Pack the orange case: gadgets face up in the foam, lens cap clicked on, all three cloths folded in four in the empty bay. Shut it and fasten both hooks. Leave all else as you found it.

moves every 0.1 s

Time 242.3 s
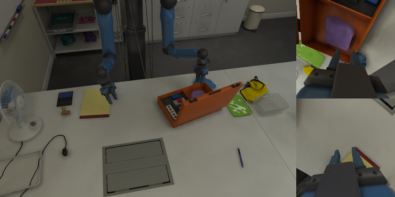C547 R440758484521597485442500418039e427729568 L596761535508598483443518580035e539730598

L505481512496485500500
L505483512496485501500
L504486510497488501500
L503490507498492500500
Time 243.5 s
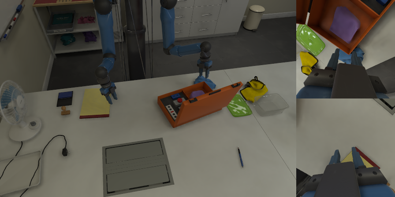C547 R440758484522597485442500418039e427729568 L604753540510598482430520569040e542730596

L528508497505513500500
L527509496505512500505
L524512496505512501500
L522516496504511501500
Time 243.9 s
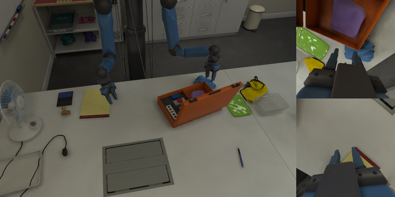C547 R440758484521597485442500418039e427729568 L615757538507599487443514581045e552727590

L520519496504510500500
L518520496504510501500
L514517497503508501500
L510512498502506500500
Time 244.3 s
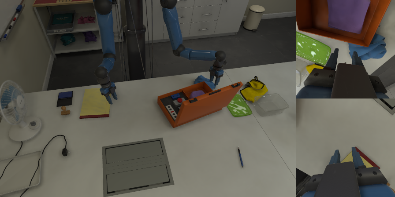C547 R440758484521597485442500418039e427729568 L624766537503600493457507590045e558725586

L505506499
hold
hold
hold
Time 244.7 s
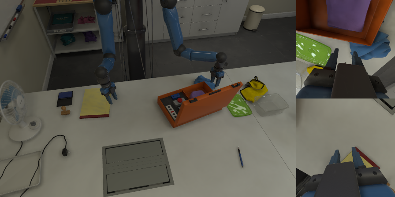C547 R440758484521597485442500418039e427729568 L625768536503600494460507591045e559725585

hold
L499504502500499502500
L497509504501498503500
L496513506503497504500
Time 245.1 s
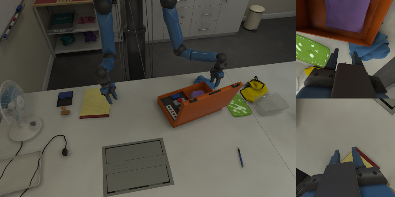C547 R440758484521597485442500418039e427729568 L625770537501600494458505591045e559725585

L494517507503496506500
L494518508503495506500
L495519508503495506500
L496519505502497504500
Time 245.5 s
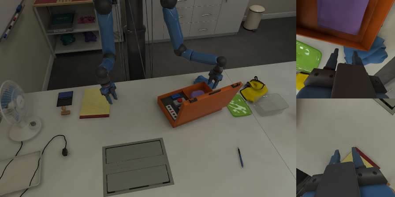C547 R440758484521597485442500418039e427729568 L622778540492600499452497588045e561724585

L497519503501499502500
L498519501
L499519500
L500516500
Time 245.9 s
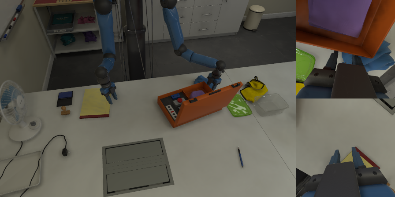C547 R440758484521597485442500418039e427729568 L621787541490599500451495587045e561724585

L500511500
L500507500
L500506500
L500505500
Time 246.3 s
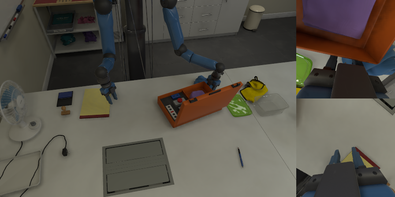C547 R440758484521597485442500418039e427729568 L621791541490599500451495587045e561724585

L500505500
L500504500
L500503500
hold
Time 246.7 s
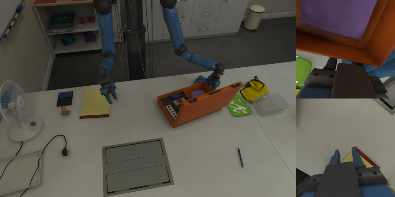C547 R440758484522597485442500418039e427729568 L621792541490600500451496587045e561724585

hold
L500503500501500501494
L500503501
hold
hold
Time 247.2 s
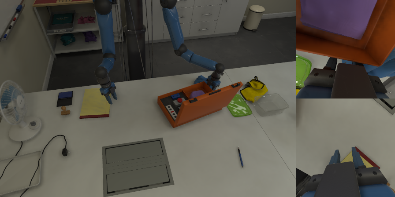C547 R440758484522597485442500418039e427729568 L621792541490600500451496587041e561724585

hold
hold
L499503502501499500494
hold
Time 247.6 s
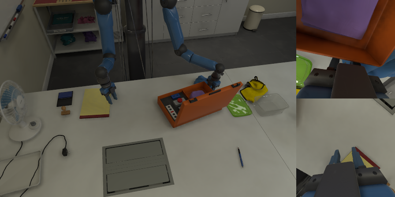C547 R440758484522597485442500418039e427729568 L621792541491600500451496587033e561724585

L499503502501500501500
hold
L499503503501500501493
hold
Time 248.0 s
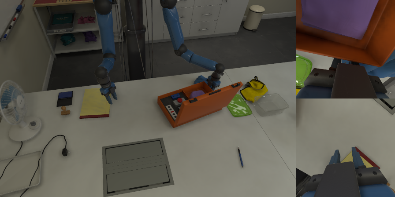C547 R440758484521597485442500418039e427729568 L622792541491600500451496587027e561724585

hold
hold
L498503503501499501495
hold
L498503503
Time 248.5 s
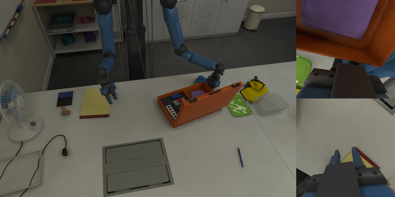C547 R440758484521597485442500418039e427729568 L621792541491600499451496587022e561724585

hold
L498503503501500501494
hold
L499502503
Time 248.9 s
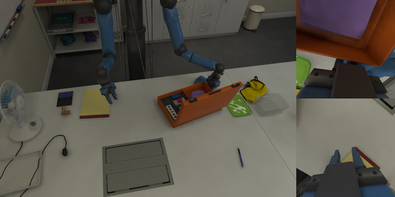C547 R440758484522597485442500418039e427729568 L621792541490600500451495587016e561724585

hold
L499503501500500500494
hold
L499503501
hold
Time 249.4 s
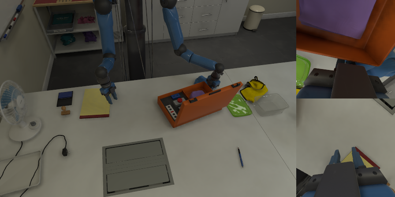C547 R440758484522597485442500418039e427729568 L621792542491600500451495587010e561724585

L499503501500500501497
hold
L499503501
hold
L499503501500500500495
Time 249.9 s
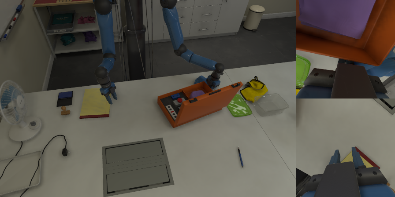C547 R440758484522597485442500418039e427729568 L621792542490600500451495587005e561724585

hold
L499503501
hold
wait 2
L500496503
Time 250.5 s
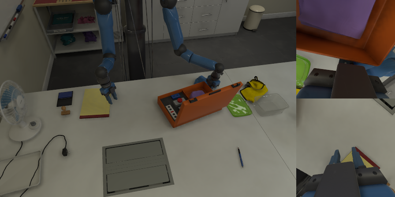C547 R440758484522597485442500418039e427729568 L621792542491600500451496587002e560724586

L501488504499499500500
L504478504498497499500
L505470505497496498500
L505468505495494497500
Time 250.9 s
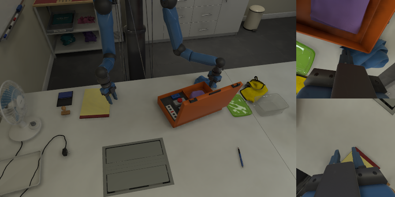C547 R440758484521597485442500418039e427729568 L623781544493600495447500585002e559725588

L504470504493491497500
L504471503493488497500
L504472502492486496500
L503472502492486495500
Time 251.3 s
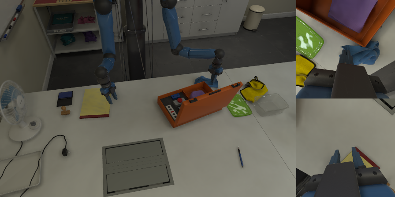C547 R440758484521597485442500418039e427729568 L625769545501599483432513572002e555727592

L503472503492486496500
L503471503492486496500
L504471502491487496500
L503473501491487497500
